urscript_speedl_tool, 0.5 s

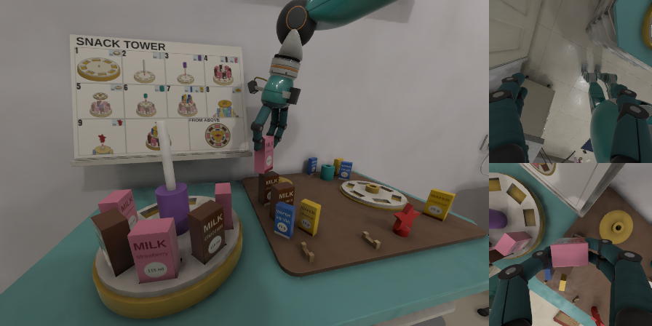R 50 77 402, -20 97 14, 59 0 80, 42, tips 0 -30 145, 12 28 146, -12 29 147. L -384 -58 -111, 0 100 0, 82 0 57, 126, tips 0 75 145, 12 -74 147, -12 -74 147. Base. Head -35 18. Camera 264, 0 31 95, 100 0 0

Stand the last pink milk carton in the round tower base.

speedl(in_tool([0.133, -0.173, 0.072, -0.24, -0.01, 0.92]), a=5) # right
rq_move(201) # right
set_thumb([0.000, 0.000, 0.000]) # right
set_index([0.000, 0.000, 0.000]) # right
set_middle([0.000, 0.000, 0.000]) # right
speedl(in_tool([0.000, 0.000, 0.000, 0.00, 0.00, 0.00]), a=5) # left
rq_move(0) # left
set_thumb([0.000, 0.000, 0.000]) # left
set_index([0.000, 0.000, 0.000]) # left
set_middle([0.000, 0.000, 0.000]) # left
set_base([0.000, 0.000, 0.000])
set_head([0.00, 0.00])
